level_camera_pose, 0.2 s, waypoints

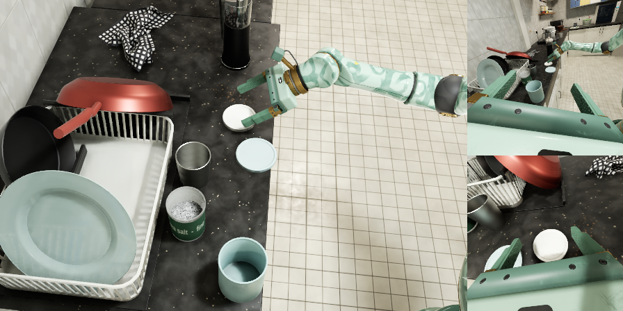R 51 851 779, -84 53 -8, -9 0 100, 99. L 171 615 172, -22 19 96, 92 37 14, 110. Camera 1806, 2 81 59, 100 -3 0
R513713445416553492491500600099 L543654293478519596592537514110

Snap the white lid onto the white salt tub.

R511717445416554492491501600099
